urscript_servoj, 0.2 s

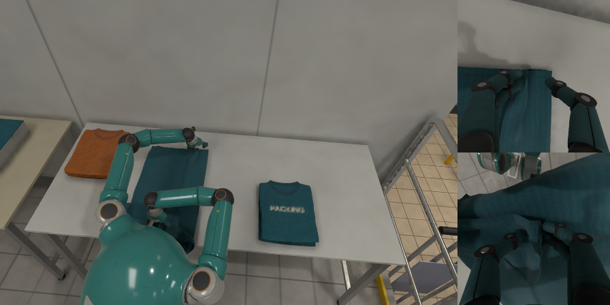R joints 129 8 -83 106 94 -79 18, 237 160 26, 0 -1 -100, -30 95 -1, 28, tips 0 -23 146, 12 22 147, -12 22 146. L joints 125 64 -110 73 -92 50 -16, 734 312 61, 49 11 -87, 49 -85 17, 36, tips 0 27 145, 12 -26 147, -12 -26 147. Torso joints 375. Base. Camera -170 -452 1332, 57 35 -74, 56 -83 4
servoj([2.2433, 0.1318, -1.4457, 1.8472, 1.6463, -1.3830, 0.3079]) # right
rq_move(199) # right
set_thumb([0.000, -0.023, 0.146]) # right
set_index([0.012, 0.022, 0.147]) # right
set_middle([-0.012, 0.022, 0.146]) # right
servoj([2.1748, 1.1087, -1.9191, 1.2715, -1.6016, 0.8755, -0.2801]) # left
rq_move(182) # left
set_thumb([0.000, 0.027, 0.145]) # left
set_index([0.012, -0.026, 0.147]) # left
set_middle([-0.012, -0.026, 0.147]) # left
set_torso([0.375])
set_base([0.000, 0.000, 0.0000])

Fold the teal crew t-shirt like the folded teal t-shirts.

rq_move(216) # right
set_thumb([0.000, -0.018, 0.146]) # right
set_index([0.012, 0.017, 0.147]) # right
set_middle([-0.012, 0.017, 0.146]) # right
rq_move(183) # left
set_base([0.000, 0.000, -0.0003])
